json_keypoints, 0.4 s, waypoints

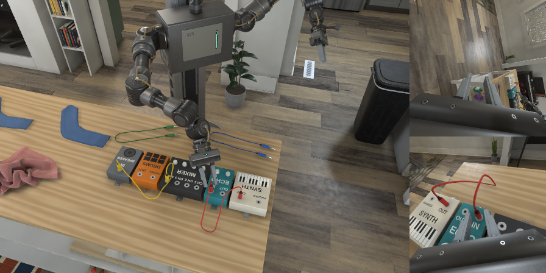R 818 -261 84, 76 -8 -65, -10 -99 0, 28. L 485 468 250, 75 -19 -64, 30 -76 58, 28. Base. Camera 1459 -566 1058, -64 28 -71, 40 92 0
{"right": {"points": [727.1, -251.4, 161.7, 820.6, -237.0, 83.9, 815.5, -285.2, 84.0]}, "left": {"points": [395.5, 490.3, 327.1, 492.3, 449.6, 264.3, 477.6, 486.4, 236.4]}, "base": [0.0, 0.0, 0.000]}

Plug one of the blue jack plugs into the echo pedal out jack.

{"right": {"points": [689.4, -238.9, 203.5, 783.0, -223.0, 126.2, 775.9, -270.8, 122.9]}, "left": {"points": [395.2, 490.3, 327.2, 492.1, 449.6, 264.4, 477.4, 486.3, 236.5]}}
